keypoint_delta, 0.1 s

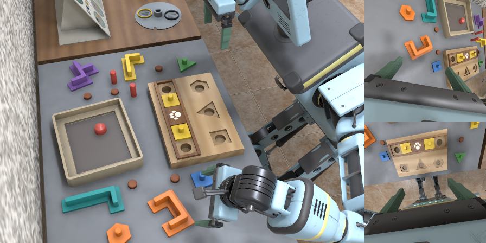R 92 707 947, 0 100 0, -32 0 95, 110. L 53 880 535, -44 81 39, 14 -37 92, 110. Base. Camera 1022, 0 75 66, 100 0 0

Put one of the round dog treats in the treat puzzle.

R500500500 L458505532511499505533515510
